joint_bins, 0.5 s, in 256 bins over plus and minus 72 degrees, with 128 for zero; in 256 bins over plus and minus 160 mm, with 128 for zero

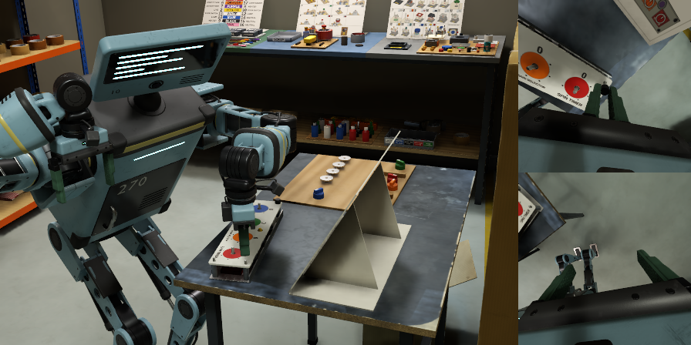R joints 160 69 -81 126 -53 115 -115, 337 -317 264, 0 -1 -100, 0 -100 1, 109. L joints 128 -2 -84 68 -91 96 -61, 550 -67 85, 1 0 -100, 75 -66 0, 15. Torso joints 267. Base. Camera 1451 -956 776, -64 67 -37, 74 68 -4

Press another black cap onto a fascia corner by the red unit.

128 128 128 128 128 128 128 253 127 128 128 127 128 128 127 0 128 128 128 128
